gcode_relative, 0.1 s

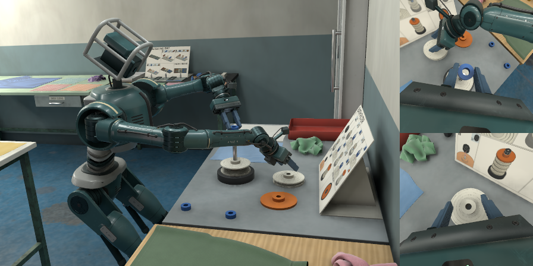R 709 -8 70, 45 53 -71, 76 -65 -1, 66. L 502 3 218, 44 -55 -71, -77 -63 1, 35. Base. Camera 823 -1546 712, -27 91 -31, 96 27 -6

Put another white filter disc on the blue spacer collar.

T1 G91 G1 X1.0 Y0.0 Z-3.0
T2 G91 G1 X-1.0 Y0.0 Z-1.1 A0.0 B0.0 C0.0 S31.2
